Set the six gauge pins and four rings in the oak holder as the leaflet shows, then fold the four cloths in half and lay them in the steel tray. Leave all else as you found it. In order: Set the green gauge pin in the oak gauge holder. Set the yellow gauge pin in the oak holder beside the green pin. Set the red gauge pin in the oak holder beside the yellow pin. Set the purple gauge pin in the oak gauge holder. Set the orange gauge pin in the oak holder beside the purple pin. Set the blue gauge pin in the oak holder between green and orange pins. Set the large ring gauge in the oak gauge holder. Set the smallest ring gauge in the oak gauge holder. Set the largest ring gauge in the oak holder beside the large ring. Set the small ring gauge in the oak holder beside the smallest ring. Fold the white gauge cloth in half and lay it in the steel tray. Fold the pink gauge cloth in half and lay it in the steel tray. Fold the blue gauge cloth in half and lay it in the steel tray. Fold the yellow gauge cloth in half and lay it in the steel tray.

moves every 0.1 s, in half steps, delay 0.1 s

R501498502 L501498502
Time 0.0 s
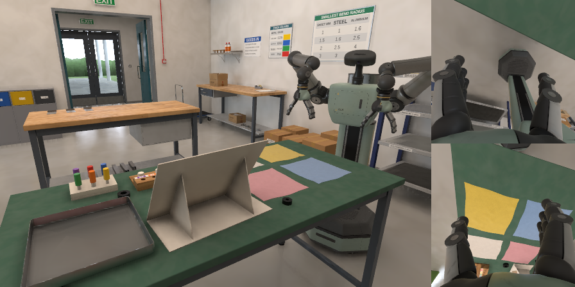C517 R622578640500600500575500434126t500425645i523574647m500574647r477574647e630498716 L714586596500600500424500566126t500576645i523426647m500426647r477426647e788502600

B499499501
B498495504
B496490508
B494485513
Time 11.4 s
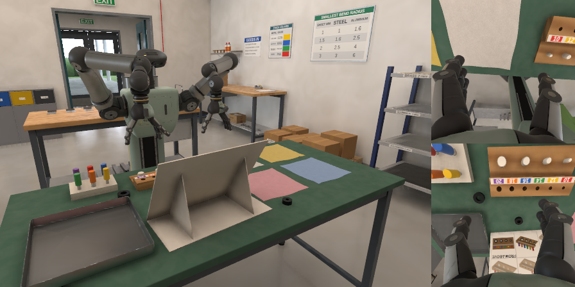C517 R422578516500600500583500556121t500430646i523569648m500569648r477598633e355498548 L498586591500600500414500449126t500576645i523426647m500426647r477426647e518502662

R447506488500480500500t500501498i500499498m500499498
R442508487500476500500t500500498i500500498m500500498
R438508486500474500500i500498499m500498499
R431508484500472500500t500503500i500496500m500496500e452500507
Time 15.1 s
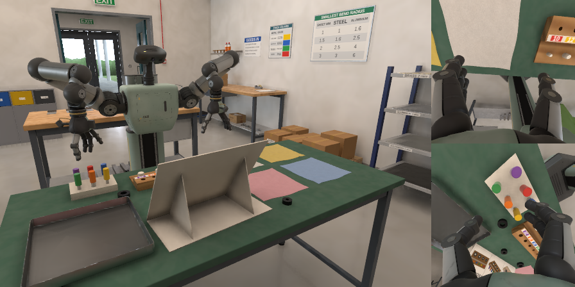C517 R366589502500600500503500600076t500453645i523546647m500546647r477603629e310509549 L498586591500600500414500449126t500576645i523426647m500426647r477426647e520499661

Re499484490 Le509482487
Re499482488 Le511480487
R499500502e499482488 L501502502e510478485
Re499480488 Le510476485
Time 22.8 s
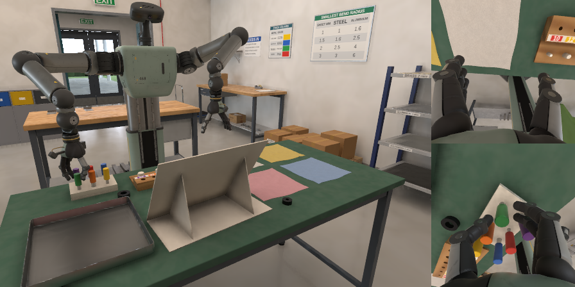C517 R357613499500600500407500536036t500472645i523526646m500526646r477603629e305503536 L498586590500600500414500449126t500576645i523426647m500426647r477426647e530470642

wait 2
Rt500503500i500497500m500497500
Rt500504500i500496500m500496500
Ri500496500m500496500
Rt500504500i500496500m500496500
Rt500504500i500496500m500496500
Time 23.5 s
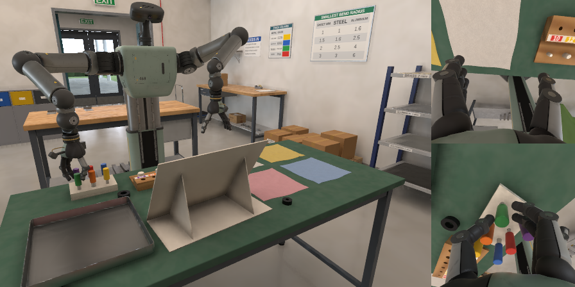C517 R357613499500600500407500536029t500476644i523523646m500523646r477603629e305503536 L498586590500600500414500449126t500576645i523426647m500426647r477426647e530470642

Rt500504500i500496500m500496500
Rt500504500i500496500m500496500
Rt500504500i500496500m500496500
Rt500504500i500496500m500496500
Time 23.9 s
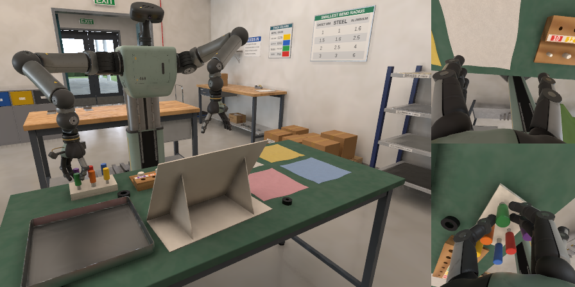C517 R357613499500600500407500536021t500480645i523518646m500519646r477603629e305503536 L498586590500600500414500449126t500576645i523426647m500426647r477426647e530470642

Rt500499500i500496500m500501500
Ri500496500
Ri500496500
Ri500496500
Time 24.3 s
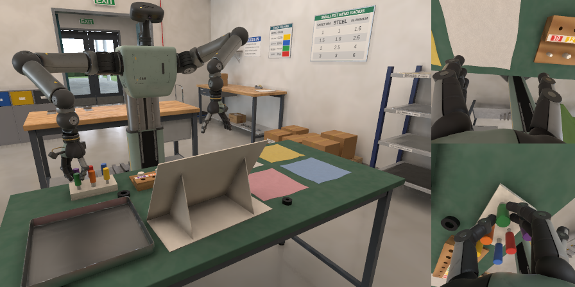C517 R357613499500600500407500536022t500479645i523514646m500519647r477603629e305503536 L498586590500600500414500449126t500576645i523426647m500426647r477426647e530470642

Ri500496500
Ri500496500
Ri500496500
Ri500496500
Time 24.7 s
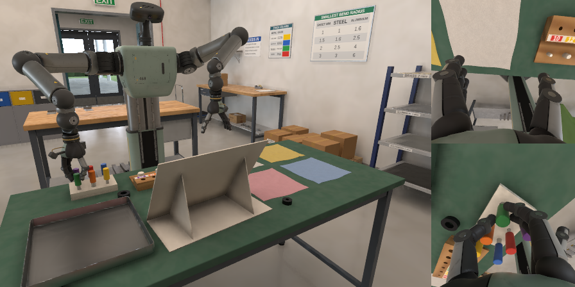C517 R357613499500600500407500536022t500479645i523509646m500519646r477603629e305503536 L498586590500600500414500449126t500576645i523426647m500426647r477426647e530470642

Ri500496500
Rt500504499i500498499m500497499r500499501
Rt500508498i500496498m500494499r500495504
Rr500494505
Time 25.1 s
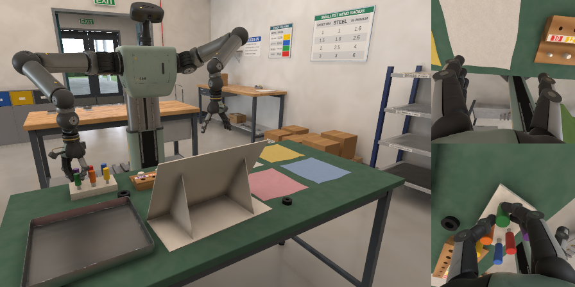C517 R357613499500600500407500536021t500480644i523505646m500518646r477602629e305503536 L498586590500600500414500449126t500576645i523426647m500426647r477426647e530470642

Rm500494498r500494505
Rt500506498i500498499m500492498r500494505
Ri500498499r500494505
Rt500506498m500491497r500493505
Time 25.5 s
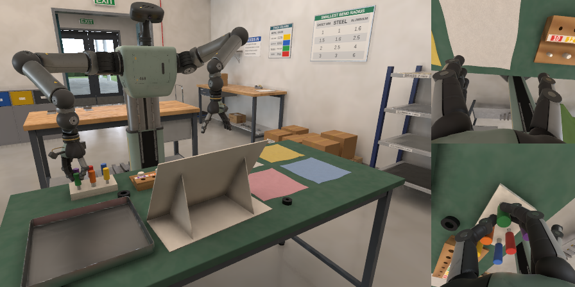C517 R357613499500600500407500536019t500482644i523504645m500518647r477595636e305503536 L498586590500600500414500449126t500576645i523426647m500426647r477426647e530470642

hold
Rt500507498
R501496504r500496502
R501494504m500491497r500496502
R501488502i500498500m500490497r500496502
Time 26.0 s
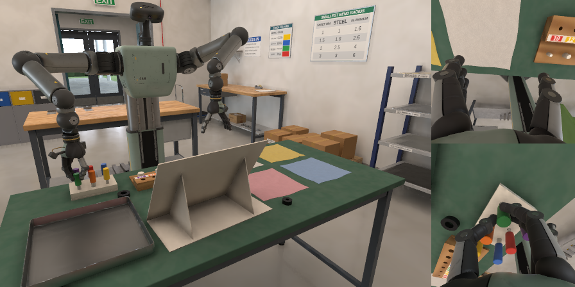C517 R357613500500600500407500536018t500482644i523503645m500518647r477587641e305503536 L498586590500600500414500449126t500576645i523426647m500426647r477426647e530470642

R501484502r500495502
R501480502t500508498r500495502
R499476502t500508497r500495502
R499474502t500509497i500497499m500489496r500496502
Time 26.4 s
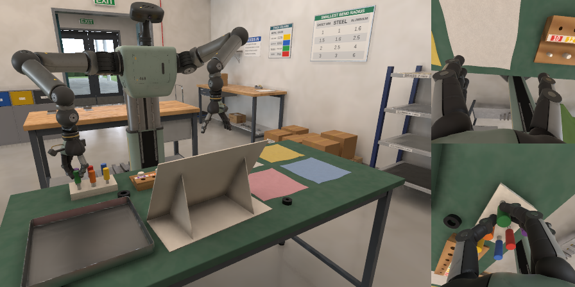C517 R357610499500600500407500536018t500482645i523503645m500518647r477581643e304502536 L498586590500600500414500449126t500576645i523426647m500426647r477426647e530470642

R501474502m500488496
R501476504t500510497
R501478504
R504480499
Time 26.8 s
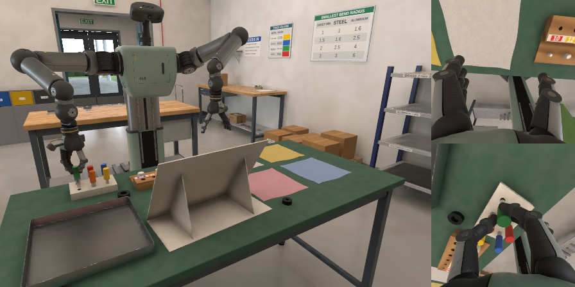C517 R357605500500600500407500536018t500483645i523502645m500518647r477578645e303501537 L498586590500600500414500449126t500576645i523426647m500426647r477426647e530470642

R509480493t500509496m500487495
R515482487500502500500
R523482479500504500500i500499500m500486495
R530484475500506500500
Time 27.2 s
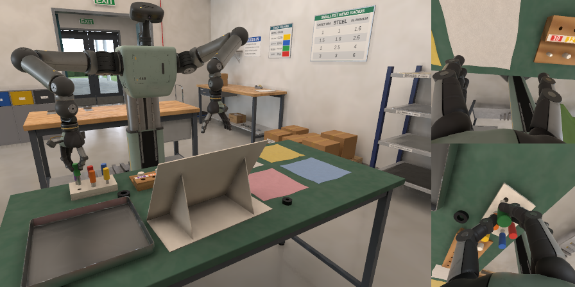C517 R359601497500600500407500537018t500483644i523501645m500519647r477578645e304500536 L498586590500600500414500449126t500576645i523426647m500426647r477426647e530470642

R534484474500506500500
R531486479498508501500
R529488486498510501500
R525492499500510500500
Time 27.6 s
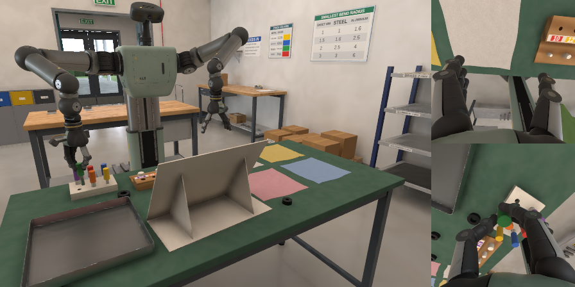C517 R366599491500600500409500542018t500483644i523501645m500518647r477578645e311498532 L498586590500600500414500449126t500576645i523426647m500426647r477426647e530470642

R527494507500510500500
R531496514500512500500
R539496520500512500500i500501500
R549496526500514500500
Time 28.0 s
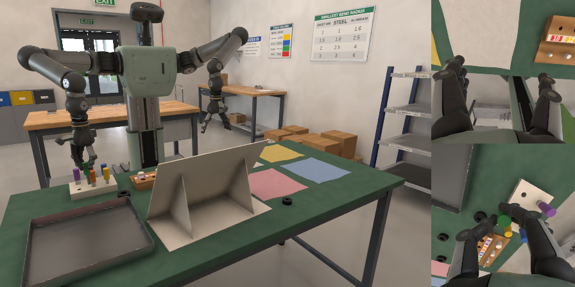C517 R373598492500600500414500550018t500483644i523501645m500518647r477578645e316498530 L498586590500600500414500449126t500576645i523426647m500426647r477426647e530470642

R557496532500514500500
R562496537500514500500
R567496539500514500500
R570498543500514500500
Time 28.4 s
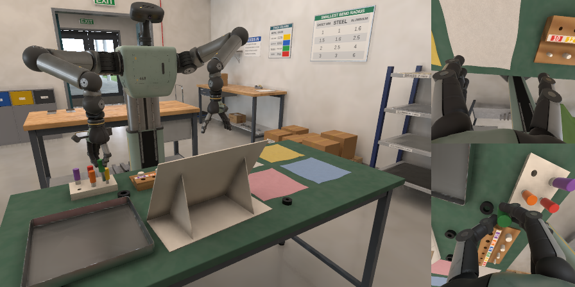C517 R386598499499600500419500559018t500483644i523502645m500519647r477578645e323499527 L498586590500600500414500449126t500576645i523426647m500426647r477426647e530470642

R573498546500514500500
R576498549499516498500e562498485
R578500549500516500500e575482485
R580500550500514500500e582484488
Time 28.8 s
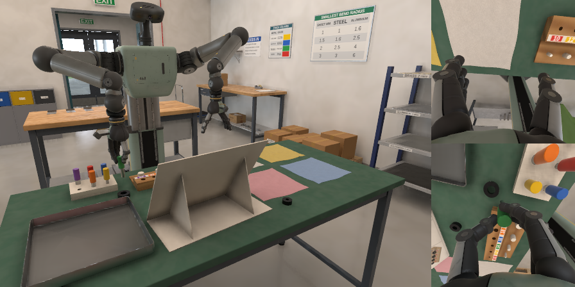C517 R402598509500600500427500568018t500483644i523502645m500519647r477578645e334499523 L498586590500600500414500449126t500576645i523426647m500426647r477426647e530470642

R581500552500514500500e578498491
R579502551502514499500e578506495
R576504549501514498500
R574504550499512498500
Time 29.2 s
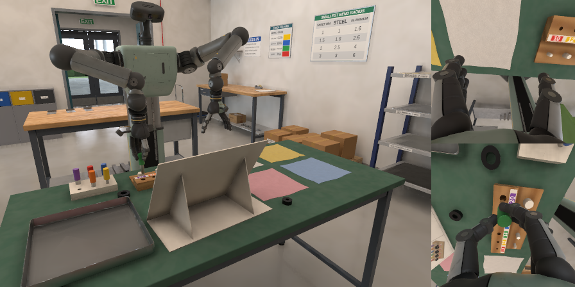C517 R421599520499600500435500576018t500483644i523502645m500519647r477578645e352497521 L498586591500600500414500449126t500576645i523426647m500426647r477426647e530470641

R571504547500512500500
R571504545500512500500e587494513
R563506540500510500500t500509497i500501501m500485494e575486514
R558504538499508498500
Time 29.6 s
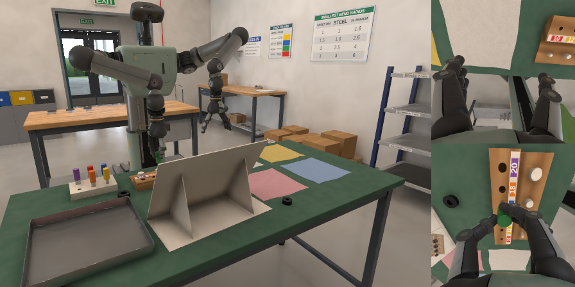C517 R437600529499600500442500582017t500483644i523502645m500519647r477578645e369498523 L498586590500600500414500449126t500576645i523426647m500426647r477426647e530470641

R551504534500508500500
R544502529500508500500
R534502524499506498500
R526502518499504498500
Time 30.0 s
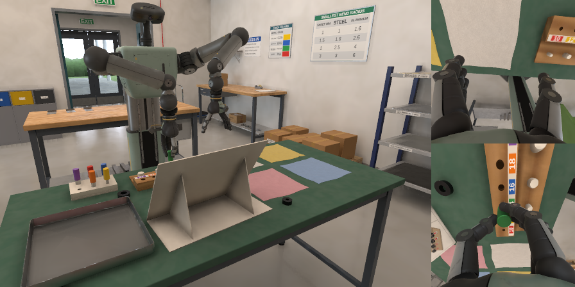C517 R448602536499600500447500585018t500483644i523502646m500518647r477578645e381499526 L499586591500600500414500449126t500576645i523426647m500426647r477426647e530470642

R516500512
R507500509
hold
R498498501
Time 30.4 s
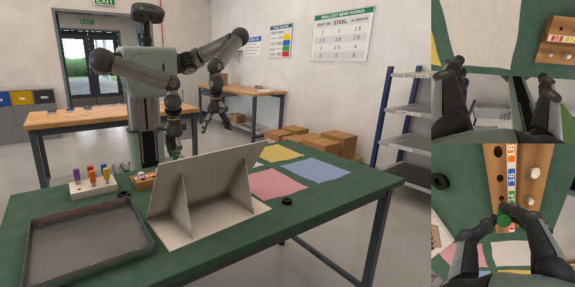C517 R452602538500600499448500586018t500483644i523502646m500518647r477578645e386500527 L499586591500600500414500449126t500576645i523426647m500426647r477426647e530470642

hold
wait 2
R496496501500502500500
R496496499
R496498499
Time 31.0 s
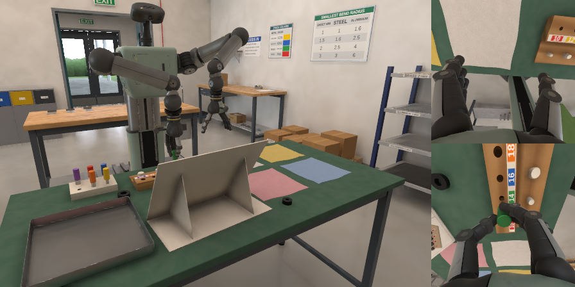C517 R451602538500600499449500586018t500483644i523502646m500518647r477578645e386500527 L499586591500600500414500449126t500576645i523426647m500426647r477426647e530470642

hold
R496498501
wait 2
R498500501501500502500
R498502499
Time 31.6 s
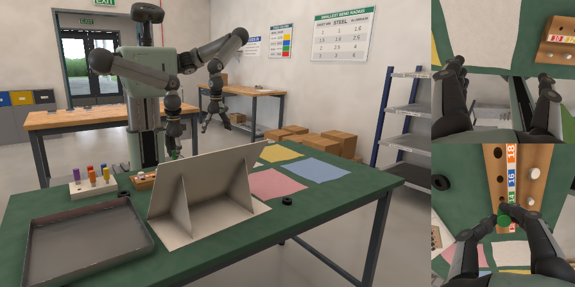C517 R451602538500600499449500586018t500483644i523502646m500518647r477578645e386501528 L499586591500600500414500449126t500576645i523426647m500426647r477426647e530470642

R498504499501500502500
R497504497501500504500
R497506497501500504500
R497506497501500504500
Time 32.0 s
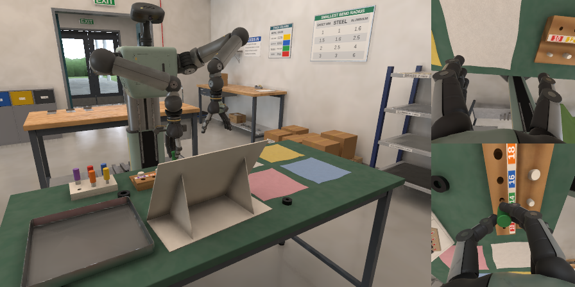C517 R451603537497600500449498586018t500483644i523502646m500518647r477578645e387501528 L499586591500600500414500449126t500576645i523426647m500426647r477426647e530470642

R498504499501498504500
R498502499
R496500501501500502500
hold
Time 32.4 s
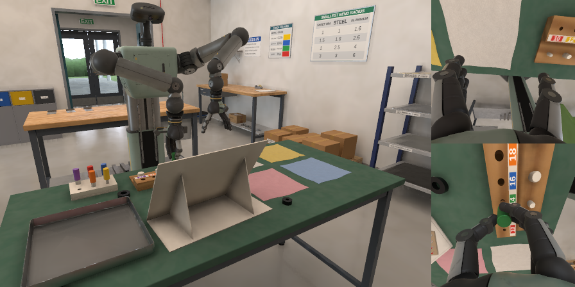C517 R451605537495600501448497586018t500483644i523502646m500518647r477578645e389502529 L499586591500600500414500449126t500576645i523426647m500426647r477426647e530470642

hold
hold
R498500501
hold
R496502501
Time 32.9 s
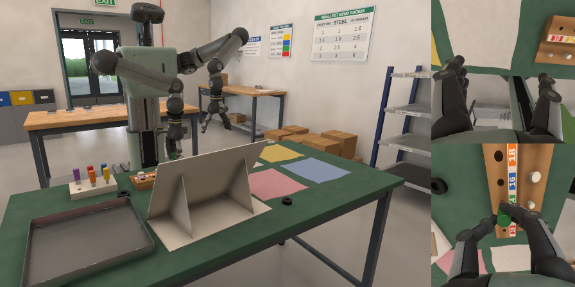C517 R451605537494600501449496586018t500483644i523502646m500518647r477578645e389502529 L499586591500600500414500449126t500576645i523426647m500426647r477426647e530470642

R496502501
R496504501
R498504501
R498506501
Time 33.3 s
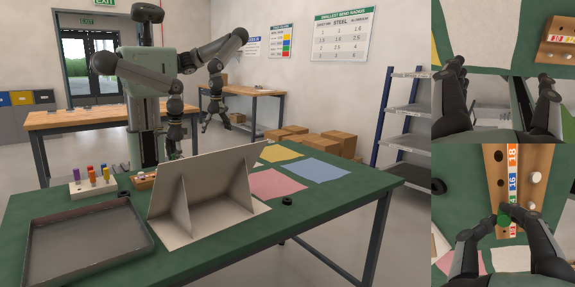C517 R451606537494600501449496586017t500483644i523502646m500518647r477578645e389503529 L499586591500600500414500449126t500576645i523426647m500426647r477426647e530470642

R496506501
R496506501
R498506501
R499508502
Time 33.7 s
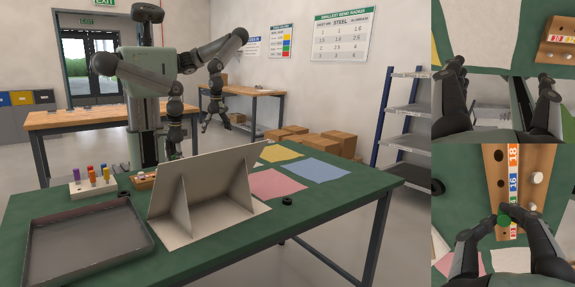C517 R451608536494600501449496586017t500483644i523502646m500518647r477578645e389504529 L499586591500600500414500449126t500576645i523426647m500426647r477426647e530470642

R497510503
R496512501
R498512501
R498510501
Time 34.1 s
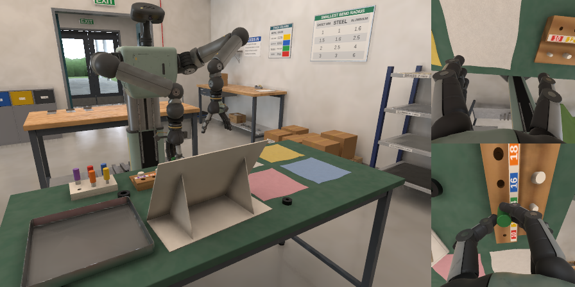C517 R451611537494600501449496586017t500483644i523502646m500518647r477578645e390505529 L499586591500600500414500449126t500576645i523426647m500426647r477426647e530470642

R498508501
R496506501
hold
R496502501
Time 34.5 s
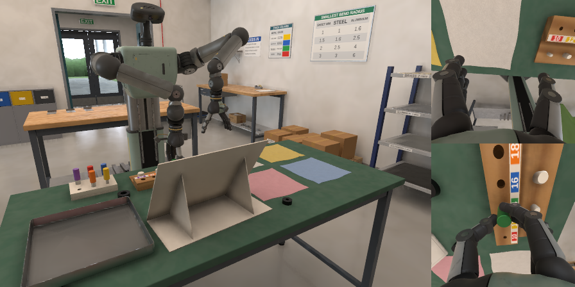C517 R451613537494600501449496586017t500483644i523502646m500518647r477578645e390507529 L499586591500600500414500449126t500576645i523426647m500426647r477426647e530470642

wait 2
Rt500507498m500489496
Rt500502499m500496499
Rt500499500m500501500
Ri500501500
Rt500499500i500502500
Rt500499500i500502500m500501500
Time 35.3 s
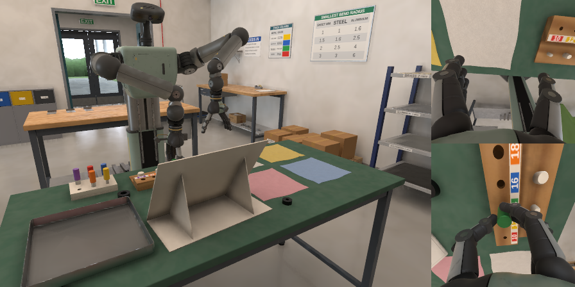C517 R451613536494600501449496586021t500482645i523503646m500520647r477578645e390507529 L499586591500600500414500449126t500576645i523426647m500426647r477426647e530470642

Rt500497500i500504500m500502500
Rt500492500i500511500m500507500r500508496
Rt500490500i500517501m500509500r500516491
Rt500490500i500519501m500508500r500519488
Rt500495500i500514501m500504500r500515490
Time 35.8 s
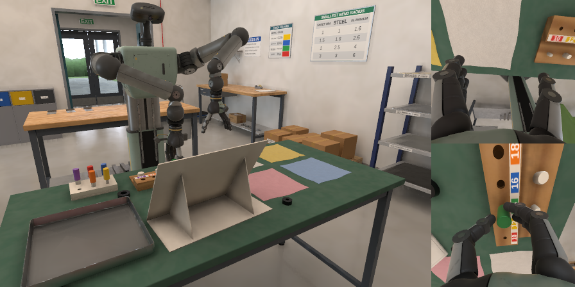C517 R451613537494600501449496586033t500476645i523513646m500526647r477585642e390507529 L499586591500600500414500449126t500576645i523426647m500426647r477426647e530470642

Ri500508500m500501500r500510492
Rt500501500m500499500r500506495
Rt500501500m500498500
Rm500497500
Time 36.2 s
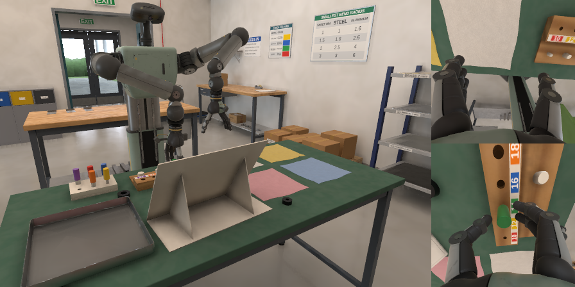C517 R451613537494600501449496586041t500471645i523526647m500530647r477600631e390507529 L499586591500600500414500449126t500576645i523426647m500426647r477426647e530470642

Rr500501499
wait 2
R498494501
R498488501
R496480501
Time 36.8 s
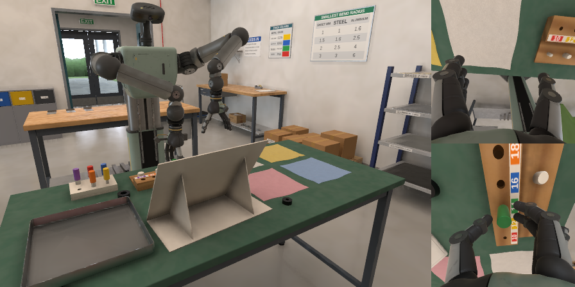C517 R451613536494600501449496586038t500471645i523527647m500527647r477602629e390507529 L499586591500600500414500449126t500576645i523426647m500426647r477426647e530470642

R496474501
R498474501
R499476502
R494478502
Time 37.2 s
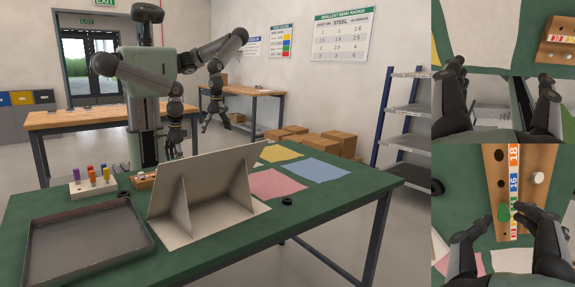C517 R451608536494600501449496586038t500471645i523527647m500527647r477602629e389504529 L499586591500600500414500449126t500576645i523426647m500426647r477426647e530470642

R489478499500498500500
R482480495499496498500
R476482494499494498500
R469482492500492500500
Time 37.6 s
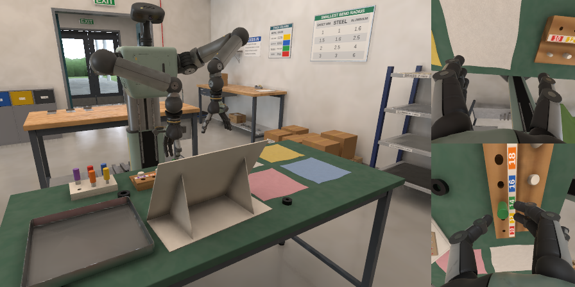C517 R449604536495600501447496585038t500471645i523527647m500527647r477602629e387501528 L499586591500600500414500449126t500576645i523426647m500426647r477426647e530470642

R464484489500492500500
R459488487501490498500e461484488
R454492486501488498500
R448496485500486500500
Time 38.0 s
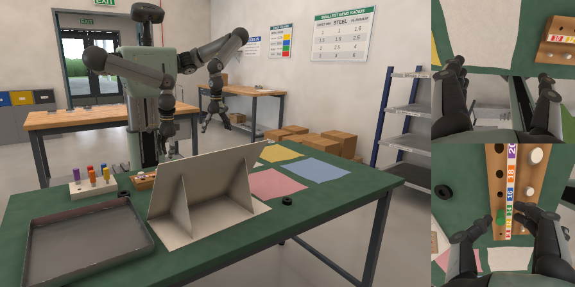C517 R442601534496600501442497581038t500471645i523527647m500527647r477602629e379498525 L499586591500600500414500449126t500576645i523426647m500426647r477426647e530470642

R446498484500486500500
R443498481499486498500
R441498481499484498500
R438498480500484500500
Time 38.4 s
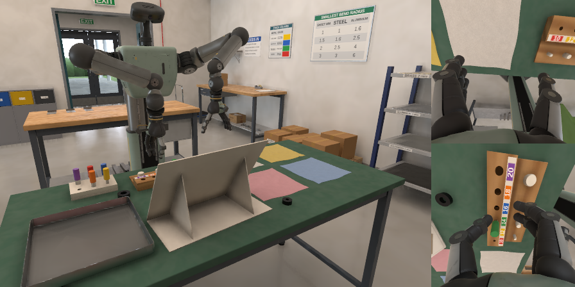C517 R431600530496600500433497575038t500471645i523527647m500527647r477602629e368496523 L499586591500600500414500449126t500576645i523426647m500426647r477426647e530470642

R438498480500484500500
R436498480499482498500
R434498481499482498500e438488501
R436498480500484500500
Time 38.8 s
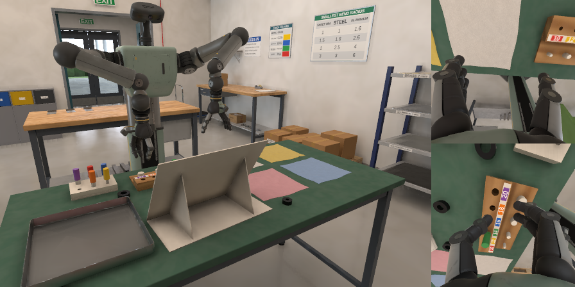C517 R417600525497600500424498565038t500471645i523527647m500527647r477602629e354495522 L498586591500600500414500449126t500576645i523426647m500426647r477426647e530470642

R436498480500484500500
R439500482499484498500
R441498481499484498500
R443498483500484500500
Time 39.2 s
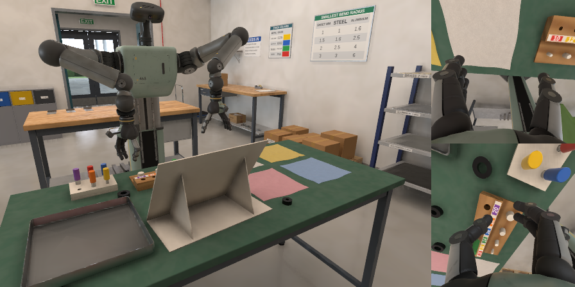C517 R402600520499600500416499554038t500471645i523527647m500527647r477602629e336494523 L498586590500600500414500449126t500576645i523426647m500426647r477426647e530470642

R448498483500486500500
R452500484499488498500
R454504486500488500500
R459508489500488500500
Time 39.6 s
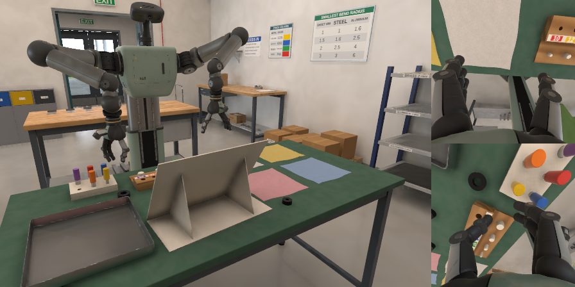C517 R391600516499600500411499545038t500471645i523527647m500527647r477602629e328494526 L498586590500600500414500449126t500576645i523426647m500426647r477426647e530470642

R464510489500490500500
R471514492498492501500
R476516494498494501500e483520505
R482516497
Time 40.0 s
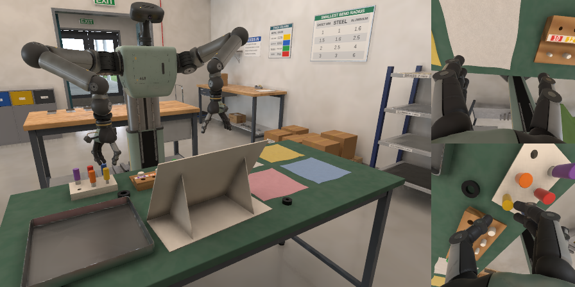C517 R384603514499600500407499538038t500471645i523527647m500527647r477602629e321495528 L498586590500600500414500449126t500576645i523426647m500426647r477426647e530470642

R489516497500498500500
R496514499
R499516502
R501518504
